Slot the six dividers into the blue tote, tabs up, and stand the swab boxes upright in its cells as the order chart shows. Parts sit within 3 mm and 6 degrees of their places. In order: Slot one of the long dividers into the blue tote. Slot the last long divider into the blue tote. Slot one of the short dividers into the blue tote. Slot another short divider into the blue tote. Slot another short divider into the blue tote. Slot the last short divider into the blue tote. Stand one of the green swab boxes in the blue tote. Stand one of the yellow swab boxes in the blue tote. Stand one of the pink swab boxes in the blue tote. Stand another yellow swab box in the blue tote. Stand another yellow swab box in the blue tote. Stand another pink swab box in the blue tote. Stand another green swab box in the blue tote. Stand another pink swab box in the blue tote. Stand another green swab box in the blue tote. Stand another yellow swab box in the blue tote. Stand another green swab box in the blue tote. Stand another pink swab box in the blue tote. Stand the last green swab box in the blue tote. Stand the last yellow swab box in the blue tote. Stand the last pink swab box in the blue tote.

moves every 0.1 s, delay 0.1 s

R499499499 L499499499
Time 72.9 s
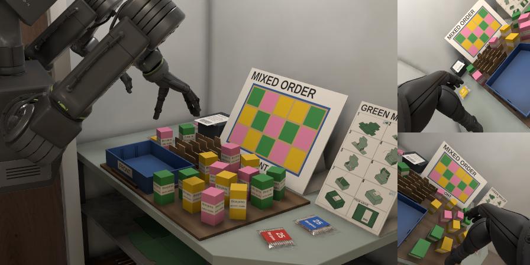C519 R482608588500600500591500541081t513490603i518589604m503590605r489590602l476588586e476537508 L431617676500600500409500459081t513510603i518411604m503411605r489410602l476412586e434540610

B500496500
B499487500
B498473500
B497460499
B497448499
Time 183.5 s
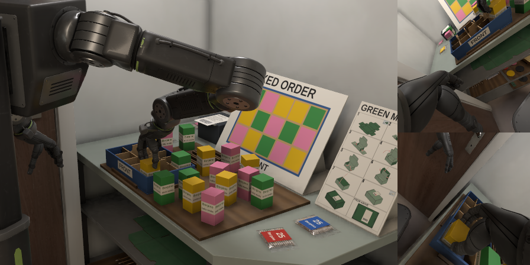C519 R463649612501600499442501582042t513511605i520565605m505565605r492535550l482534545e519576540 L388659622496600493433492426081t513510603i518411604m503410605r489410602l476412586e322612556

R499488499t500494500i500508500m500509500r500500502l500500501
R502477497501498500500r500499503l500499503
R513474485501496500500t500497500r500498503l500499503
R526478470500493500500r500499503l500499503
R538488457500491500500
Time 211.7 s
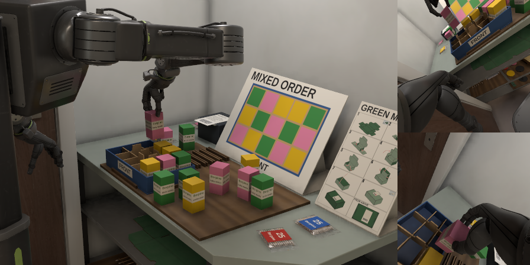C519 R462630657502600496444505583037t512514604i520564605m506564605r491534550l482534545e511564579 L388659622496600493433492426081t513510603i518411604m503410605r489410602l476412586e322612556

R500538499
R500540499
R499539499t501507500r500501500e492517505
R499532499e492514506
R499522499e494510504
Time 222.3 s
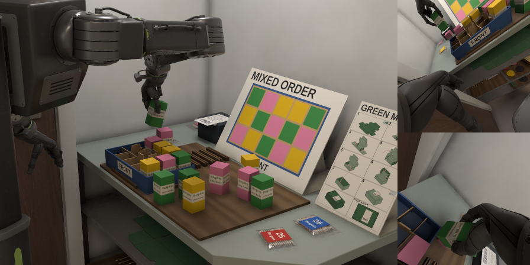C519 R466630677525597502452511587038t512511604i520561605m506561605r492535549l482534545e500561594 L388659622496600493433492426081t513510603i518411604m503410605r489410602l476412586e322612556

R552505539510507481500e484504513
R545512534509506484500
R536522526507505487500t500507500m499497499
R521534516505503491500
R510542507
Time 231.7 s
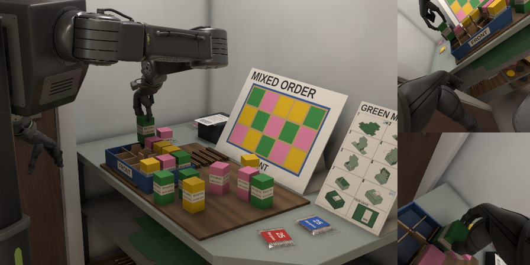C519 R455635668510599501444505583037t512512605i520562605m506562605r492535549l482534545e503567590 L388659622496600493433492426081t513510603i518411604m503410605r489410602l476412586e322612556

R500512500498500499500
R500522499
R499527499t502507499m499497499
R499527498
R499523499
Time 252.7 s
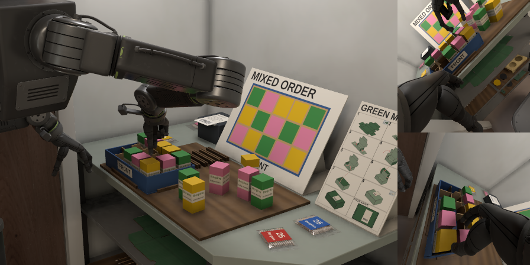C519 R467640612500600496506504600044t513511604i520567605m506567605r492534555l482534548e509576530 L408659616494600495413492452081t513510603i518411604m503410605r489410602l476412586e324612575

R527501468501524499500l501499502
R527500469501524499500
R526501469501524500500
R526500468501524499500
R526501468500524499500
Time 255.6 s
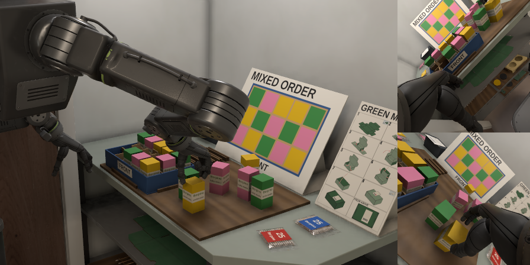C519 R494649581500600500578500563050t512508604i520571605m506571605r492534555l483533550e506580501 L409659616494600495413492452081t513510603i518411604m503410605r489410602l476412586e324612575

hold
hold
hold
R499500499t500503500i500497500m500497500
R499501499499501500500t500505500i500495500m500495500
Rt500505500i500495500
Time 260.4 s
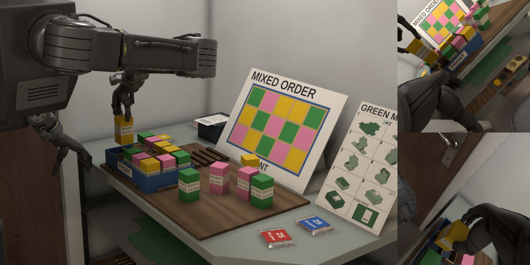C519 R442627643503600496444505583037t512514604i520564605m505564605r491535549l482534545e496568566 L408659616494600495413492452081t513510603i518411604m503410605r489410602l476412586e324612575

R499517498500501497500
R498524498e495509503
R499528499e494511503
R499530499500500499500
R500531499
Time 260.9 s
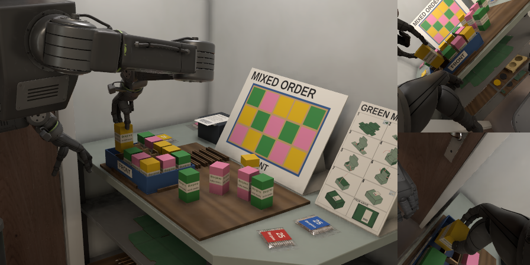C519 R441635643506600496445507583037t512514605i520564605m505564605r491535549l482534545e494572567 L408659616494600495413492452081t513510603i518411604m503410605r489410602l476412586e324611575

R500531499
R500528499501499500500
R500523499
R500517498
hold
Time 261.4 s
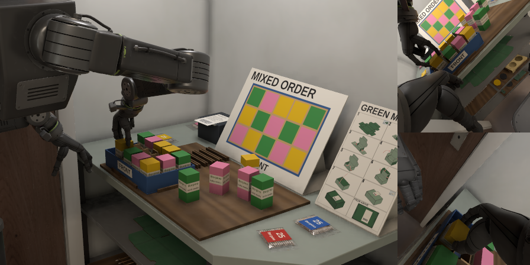C519 R441648643506600496444506583037t512514605i520564605m505564605r491535549l482534545e491578567 L408659616494600495413492452081t513510603i518411604m503410605r489410602l476412586e324611575

R500504499
hold
hold
hold
R499500499t500503500i500499500m500498500
R499499500t499500500i500500501m500500501
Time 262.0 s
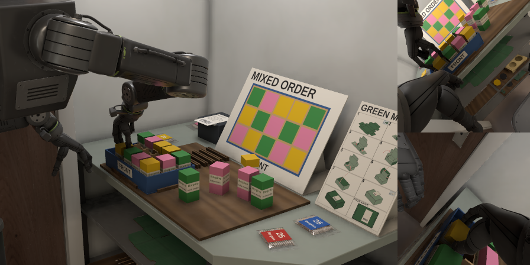C519 R441649643506600497444506583038t512513605i520564605m505564605r491535549l482534545e491579567 L408659616494600495413492452081t513510603i518411604m503410605r489410602l476412586e324611575

Rt500499500i500501500m500501500
Rt500499500i500502500m500502500
Rt500498500i500503500m500503500
R499498499i500502500m500502500
R499491499
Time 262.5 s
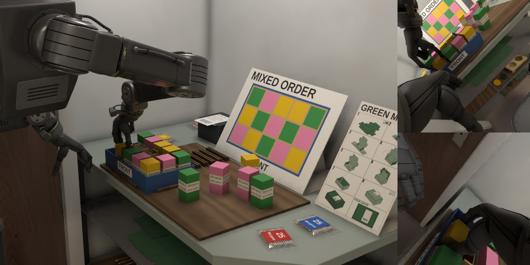C519 R441649644506600496444506583043t512511605i520567605m505567605r491535549l482534545e491579568 L408659616494600495413492452081t513510603i518411604m503410605r489410602l476412586e324611575

R501483497
R509477490
R519476481500500501500r500500501l500500501
R532482469m500501500r500500503e530485467
R542491459501500502500t501500500r500500503e534487455
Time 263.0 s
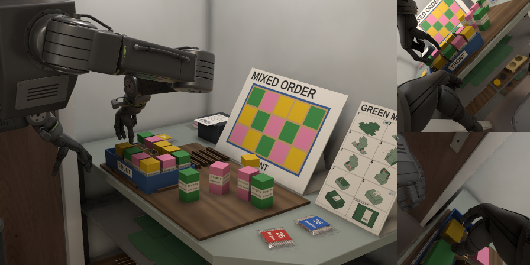C519 R448641637505600497444506583044t512510605i520567605m505567605r491535551l482534546e497574562 L408659616494600495413492452081t513510603i518411604m503410605r489410602l476412586e324611575

R548497454i500501500r500500503l500500501
R549501451501499502500l500500501
R549501451500499502500t500501500r500500502l500500501
R549501451l500500501
R550501452500500502500l500500501
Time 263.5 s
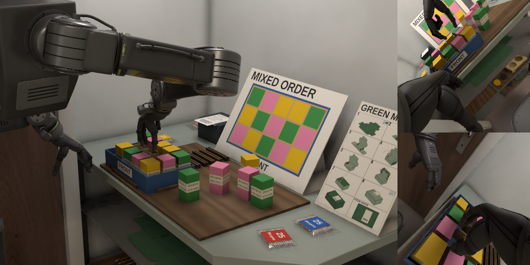C519 R466641620503600498443503582044t513511605i520567605m505568605r491535554l481534547e509571539 L408659616494600495413492452081t513510603i518411604m503410605r489410602l476412586e324612575

R550502452r500500501l500500501e512492443
R549504452501500502500l500500501e508493444
R547506454r500499501e504495448
R539508461l501499502e500500458
R529509471500500501500e498503470
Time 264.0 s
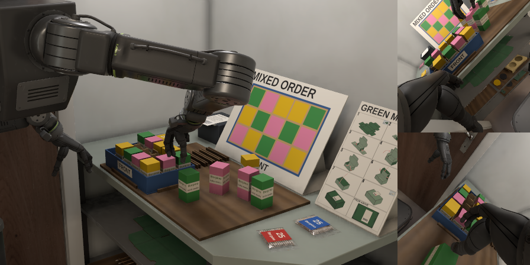C519 R486642600501600500443500582044t513511605i520567605m505568605r492534555l481534549e512568516 L409659616494600495413492452081t513510603i518411604m503410605r489410602l476412586e324612575

R517506483e498503483
R508504492e499502492
Re500500498
R499500499
hold
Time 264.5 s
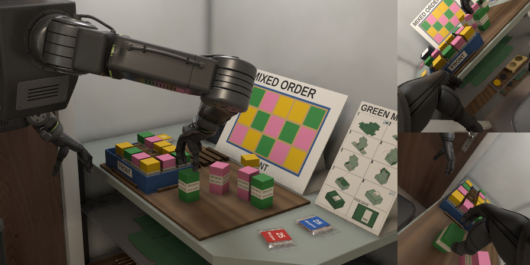C519 R491644596500600500443500582044t513511605i520567605m505568605r492534555l482533550e511569512 L409659616494600495413492452081t513510603i518411604m503410605r489410602l476412586e324612575

hold
R499504500t500497500i500503500m500503500
R499509500500499500500
R499513500
R498513499
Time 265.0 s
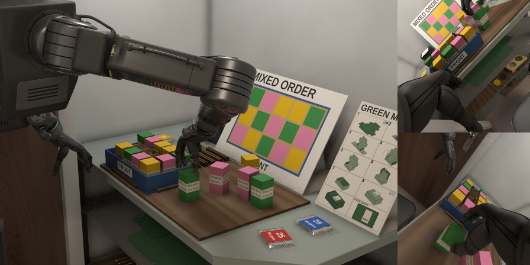C519 R490647596500600500443500582049t512509605i520570605m505570605r492534555l482533550e511570512 L409659616494600495413492452081t513510603i518411604m503410605r489410602l476412586e324612575

R498509499
hold
hold
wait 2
R500500500t500505500i500495500m500495500
R501501501
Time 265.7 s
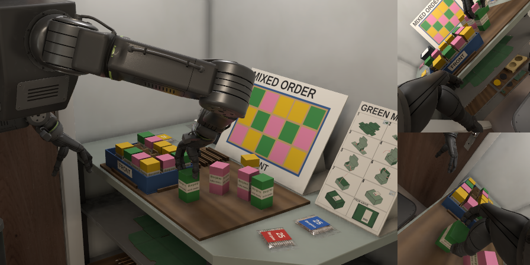C519 R490649596500600500443500582048t512509605i520569605m505570605r492534555l482533550e511572513 L409659616494600495413492452081t513510603i518411604m503410605r489410602l476412586e324612575

Ri500495500m500495500
Rt500504500i500495500m500495500
Rt500504500i500495500m500495500
Rt500500499i499500500m500499500
R499500499t500505499i500499500m500499499r500500499
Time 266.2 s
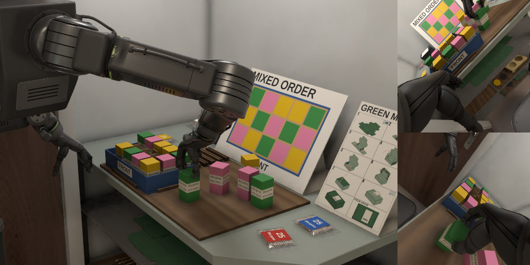C519 R491649596500600500443500582038t512513605i520563605m505564606r492534555l482533550e511572513 L409659616494600495413492452081t513510603i518411604m503410605r489410602l476412586e324612575

Rt501507499m500498499r500500497l500500498
R499498499i500497499m500497499
R499494500
R499483500m500496499r500500498l501500498
R499470500t500506499i500497500r500500498
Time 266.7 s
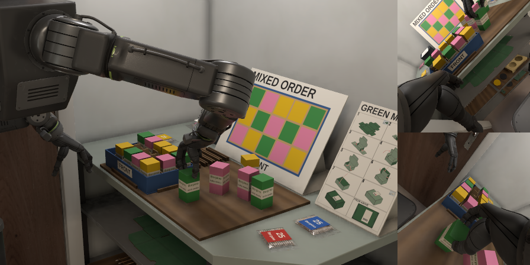C519 R491648596500600500443500582038t513514604i520564605m505564605r492534552l482533548e511571513 L409659616494600495413492452081t513510603i518411604m503410605r489410602l476412586e324612575

R499455500l501500498e504476490
R498444501500500499500e504472491
R493443509e504473501
R485450519499500499500r500501499l500501499e504479514
R475468533e504485532
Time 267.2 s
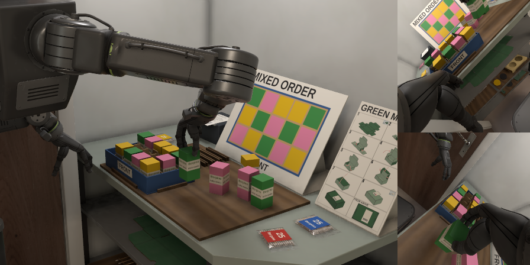C519 R490630597501600500443501582037t513514604i520564605m505564605r492534551l483533546e513561511 L409659616494600495413492452081t513510603i518411604m503410605r489410602l476412586e324611575

R467484544
R461495551499500499500
R459499553499500499500
R459499553499500499500e489500565
R461501550e486500560
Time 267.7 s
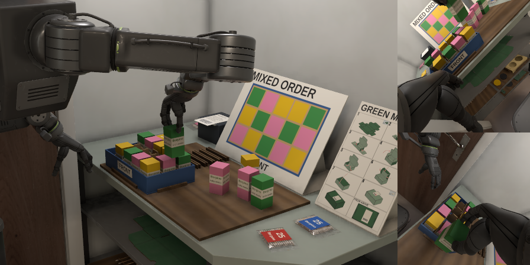C519 R475624618502600497443503582037t513514604i520564605m505564605r492534550l482534545e512560534 L409659616494600495413492452081t513510603i518411604m503410605r489410602l476412586e324612575

R469506539500500499500e486502548
R478510527e488508533
R489510513e493507517
R495506505
hold
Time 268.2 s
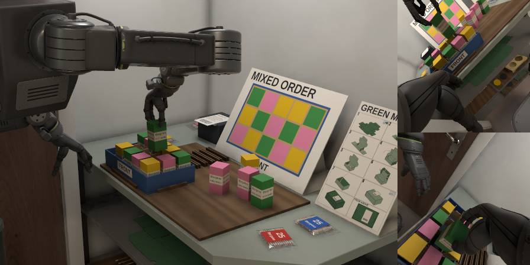C519 R466627630503600497443504582037t513514604i520564605m505564605r492534550l482534545e508561548 L408659616494600495413492452081t513510603i518411604m503410605r489410602l476412586e324612575

R499500499
hold
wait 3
R500499498
hold
hold
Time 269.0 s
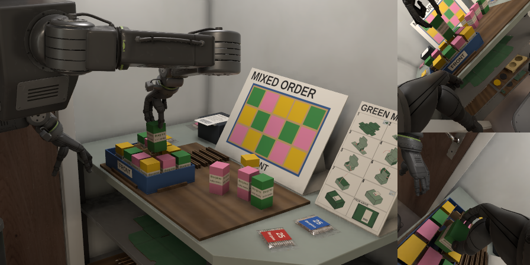C519 R466627630503600497443504582037t513514604i520564605m505564605r492534550l482534545e508561547 L408659616494600495413492452081t513510603i518411604m503410605r489410602l476412586e324612575

hold
hold
R499508500499499501500
R499517501499498502500
R499525501
R499528501
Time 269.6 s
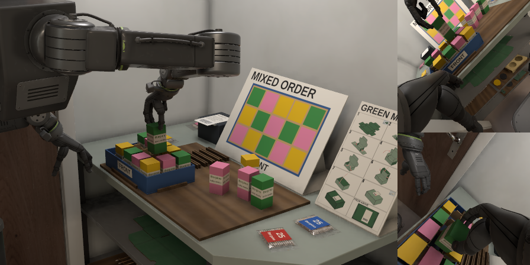C519 R466630630502600496441504581037t513514604i520564605m505564605r492534550l482534545e507565548 L408659616494600495413492452081t513510603i518411604m503410605r489410602l476412586e324612575

R499531500
R499532499
R499531499500501500500
R499528499
R499523499e495511503
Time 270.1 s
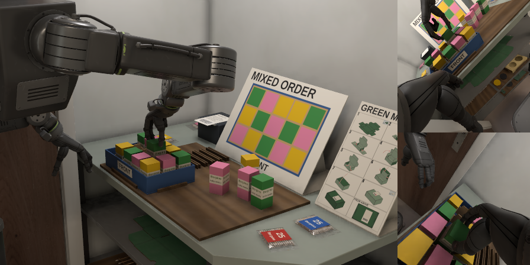C519 R466644630501600496442504581037t513514604i520564605m505564605r492534550l482534545e505573549 L408659616494600495413492452081t513510603i518411604m503410605r489410602l476412586e324612575

R499516499
R499509499
hold
R500501499
hold
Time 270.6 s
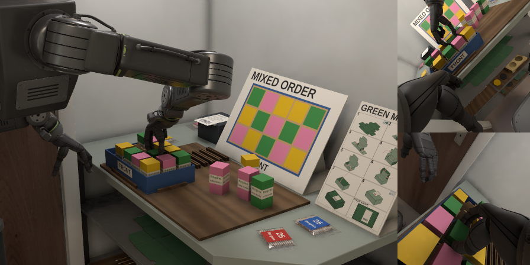C519 R466649630501600496442504581037t513514604i520564605m505563605r492534550l482534545e504574550 L408659616494600495413492452081t513510603i518411604m503410605r489410602l476412586e324611575

hold
R500500500t500503500i500498500m500499500
R499500500t500501500i500501500m500500501
Rt500499500m500501500
R499499500t500498500i500502500m500502500
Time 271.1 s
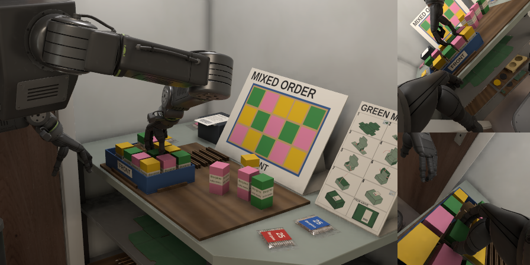C519 R466649630501600496442504581039t513513604i520565605m505564605r492534550l482534545e504575550 L408659616494600495413492452081t513510603i518411604m503410605r489410602l476412586e324611575

Rt500498500i500502500
R499498500m500502500
R499492499
R501484499501499500500
R508477495501496500500
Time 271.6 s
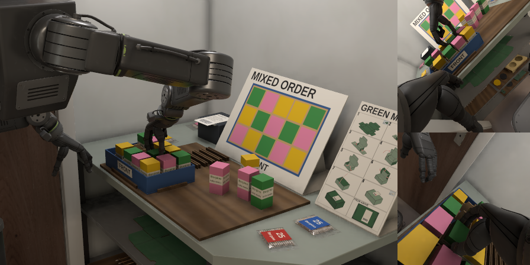C519 R466647630501600496442504581043t513511604i520566605m505567605r492534550l482534545e504574550 L408659616494600495413492452081t513510603i518411604m503410605r489410602l476412586e324611575

R517475491501492500500i500501500
R531482483501489500500r500500502l500500501
R544490478501487501500m500501500r500499503l500500502
R553498473501486501500l500500503
R556501472501486501500r500499502e506507474
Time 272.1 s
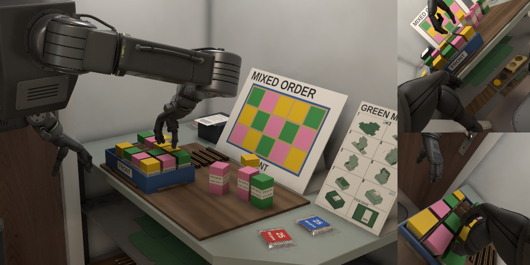C519 R482640623501600498429502570044t513511604i520567605m505567605r492533553l482534547e508573540 L408659616494600495413492452081t513510603i518411604m503410605r489410602l476412586e324611575

R556502472501486500500r500500502e505504478
R555502472501486500500l500500501e503504484
R554504473501486500500e501505489
R552506474501486500500r500500501e499507494
R543509478501489500500l500499501e499506501
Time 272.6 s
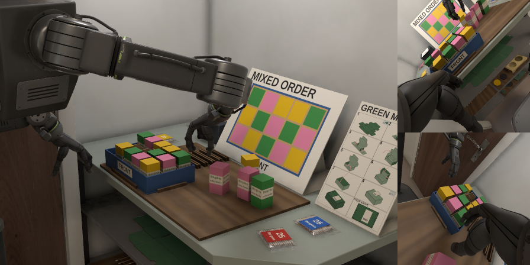C519 R503642612500600500418500557044t513511604i520567605m505568605r492533555l482534549e509575533 L409659616494600495413492452081t513510603i518411604m503410605r489410602l476412586e324611575

R532508484501491500500
R518505491
R507502496
hold
R499500499
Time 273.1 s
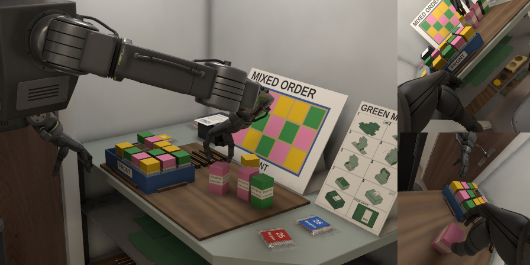C519 R511644608500600501413499550044t513511604i520567605m505568605r492533555l482533550e509576534 L409659616494600495413492452081t513510603i518411604m503410605r489410602l476412586e324612575

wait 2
R500504499t500497500i500504500m500503500
R500509499499500500500
R500513500
R500513500
R499509500
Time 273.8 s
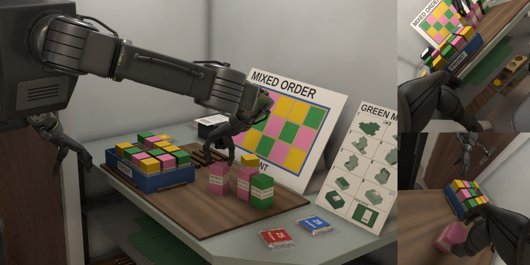C519 R511647608500600500413500550050t513508604i520571605m505570605r492533555l482533550e508578535 L409659616494600495413492452081t513510603i518411604m503410605r489410602l476412586e324612575

hold
hold
hold
Rt500504500i500497500m500497500
R499500500t500506500i500495500m500495500
Ri500495500m500495500
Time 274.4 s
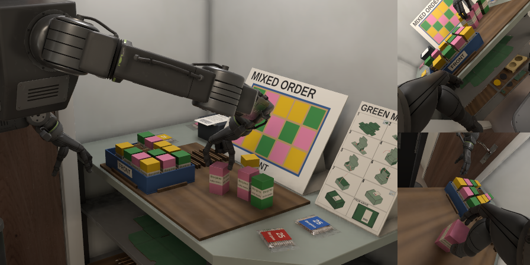C519 R511649608500600500413500550045t513511604i520568605m505568605r492533555l482533550e507579536 L409659616494600495413492452081t513510603i518411604m503410605r489410602l476412586e324612575

Rt500505500i500495500m500495500
Rt500504500i500495500m500495500
Rt500499500i500495500m500499500
Rt500503500i499499500m500499500
Rt500507499i499499500m500498499r500501498l501500499
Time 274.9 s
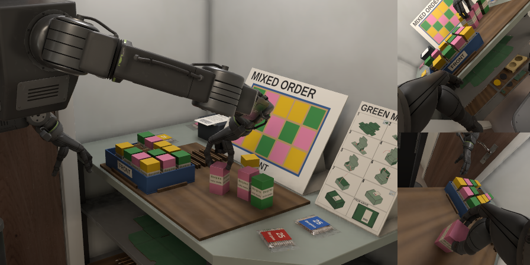C519 R511649608500600500413500550039t513512604i520563605m505564605r492533555l482533550e507579536 L409659616494600495413492452081t513510603i518411604m503410605r489410602l476412586e324612575

R500498499r500500497l501500498
R500494499i500497499m500496499
R499481499r500500498l500500498
R499466500r500500498l500500498
R499449500500501499500i500497500e510474486
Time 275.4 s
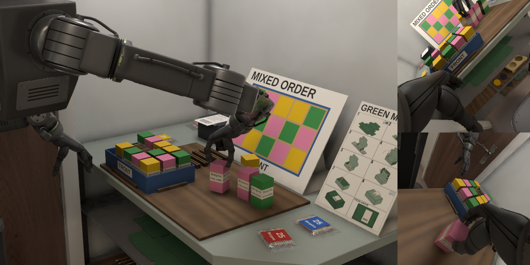C519 R511645608500600500413500550037t512514604i520564605m506564605r492534552l482533547e508577534 L409659616494600495413492452081t513510603i518411604m503410605r489410602l476412586e324612575

R497439501500503499500e511469485
R484443508500507499500e509471488
R469455518499511500500r500501499l500501499e505477495
R453474527499513500500e502484508
R443488534499514500500
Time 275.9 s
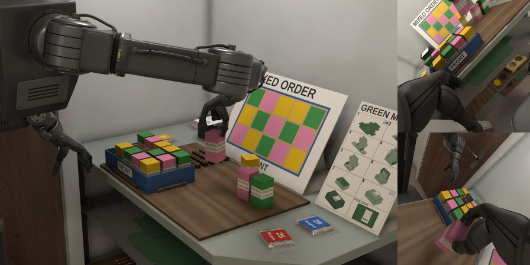C519 R502624614502600499420502560037t512514604i520564605m506564605r492534550l482534545e512566531 L409659616494600495413492452081t513510603i518411604m503410605r489410602l476412586e324611575

R438496536500513499500
R436499537500513499500
R436499537500513499500e491493537
R436500537500514500500e488491542
R436500537500514500500e485489544
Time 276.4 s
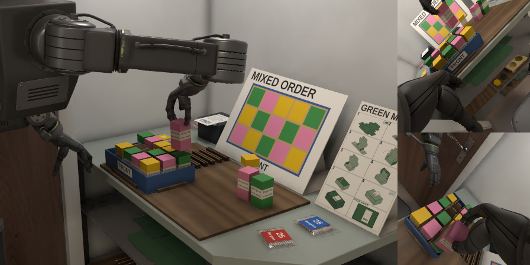C519 R476624630503600497434504575037t512514604i520564605m506564605r492534550l482534545e509563543 L409659616494600495413492452081t513510603i518411604m503410605r489410602l476412586e324612575

R439501536500513500500e481489547
R450505529500510499500e482495538
R465510520500507500500e485500528
R481510510501504500500
hold
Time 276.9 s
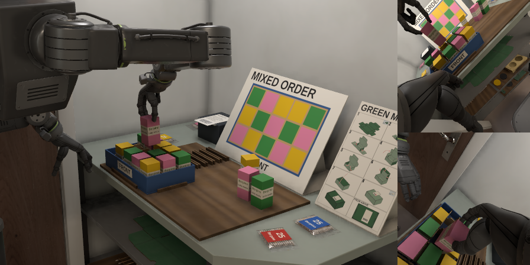C519 R459627640502600496443505582037t512514604i520564605m506564605r492534550l482534545e503561558 L408659616494600495413492452081t513510603i518411604m503410605r489410602l476412586e324612575

hold
hold
hold
R499508500t501507500r499501499
R499516500
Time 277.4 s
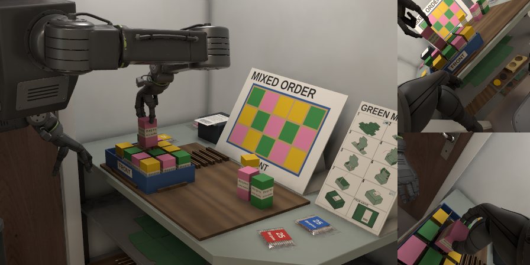C519 R459628640502600497443504582037t513514605i520564605m506564605r492535549l482534545e502561558 L408659616494600495413492452081t513510603i518411604m503410605r489410602l476412586e324612575

R499525500
R499528500
R499531499500500500500
R499532499
R499531498
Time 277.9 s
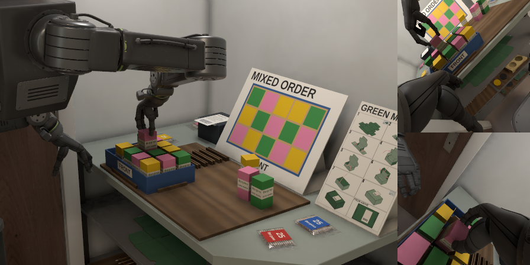C519 R459640640502600496443504582037t513514605i520564605m506564605r491535549l482534545e500569560 L408659616494600495413492452081t513510603i518411604m503410605r489410602l476412586e324612575

R499528499
R499522499
R500516499e496508502
R500509499e498503501
Re499500502
